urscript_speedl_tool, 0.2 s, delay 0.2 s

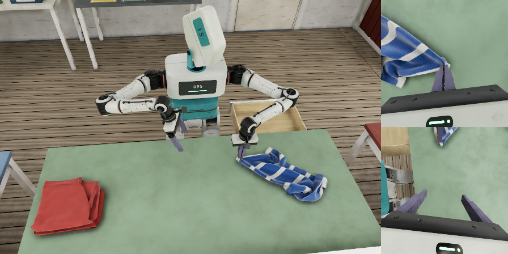R -25 1134 902, 36 93 -6, -18 0 -98, 113. L 294 1273 906, 0 100 0, -99 0 -10, 3. Base. Camera 2125, 1 75 66, 100 -1 0

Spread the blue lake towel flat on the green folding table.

speedl(in_tool([-0.034, 0.009, -0.015, 0.05, -0.09, -0.02]), a=5) # right
rq_move(36) # right
speedl(in_tool([0.001, 0.073, 0.014, 0.00, 0.00, 0.00]), a=5) # left
rq_move(254) # left
set_base([0.000, 0.000, 0.00])
